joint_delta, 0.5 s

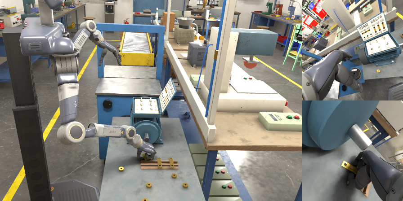R joints 88 35 -113 80 16 -34 29, 454 -290 735, 0 0 -100, 100 -3 0, 18, tips 17 24 106, 17 69 107, 6 44 74, -9 40 66, -21 39 59. L joints -88 81 51 130 -85 -96 -36, 350 88 1182, 0 0 -100, -100 0 0, 96, tips 15 12 123, 21 -106 124, 4 -106 125, -13 -107 122, -28 -104 102. Torso joints 660. Base. Camera 10 -1350 1631, 36 83 -42, 93 -37 5

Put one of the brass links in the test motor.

R497500501495502502499492t500504500i501493501m500500500r500500500l500500499 L501500500499500500501500 B500500500
